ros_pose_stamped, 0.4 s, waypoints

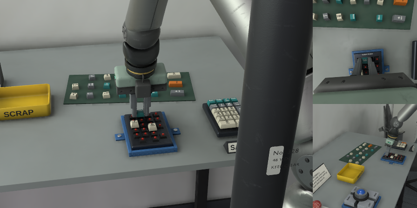R 551 182 41, 19 0 -98, 0 -100 0, 17. Camera -424 318 647, 84 -15 -51, -18 -98 0
pose: {position: {x: 0.5511, y: 0.1823, z: 0.0412}, orientation: {x: 0.995, y: 0.000, z: 0.097, w: 0.001}}
gripper: {position: 0.0174}

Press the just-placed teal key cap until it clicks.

gripper: {position: 0.0324}
